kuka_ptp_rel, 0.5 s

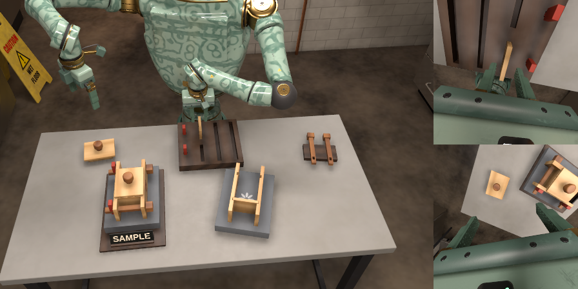R joints 120 44 -107 96 -107 109 -135, 481 -236 1169, 0 0 -100, 51 86 0, 110. L joints 68 27 -88 130 106 -120 -20, 284 71 959, 0 0 -100, 32 -95 0, 36. Torso joints 393. Base. Camera 1300 371 1968, -66 -15 -74, -23 97 0

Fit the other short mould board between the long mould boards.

L: PTP_REL {A1 -5.46, A2 0.60, A3 -0.87, A4 -2.66, A5 -7.38, A6 1.97, A7 -4.30}
